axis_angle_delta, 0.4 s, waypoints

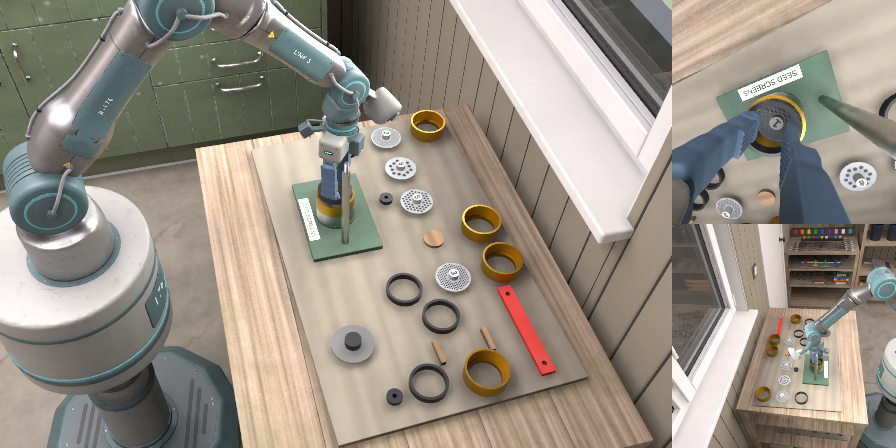R 541 176 108, -5 -9 -100, 44 89 -10, 31. Base. Camera 492 -837 1182, 3 64 -77, 100 -4 0

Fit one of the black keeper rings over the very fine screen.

position: 0.1 0.3 -0.8; rotation: 0.49 -0.87 0.00 0.7; gripper: 3.7
base: 0.0 0.0 0.0
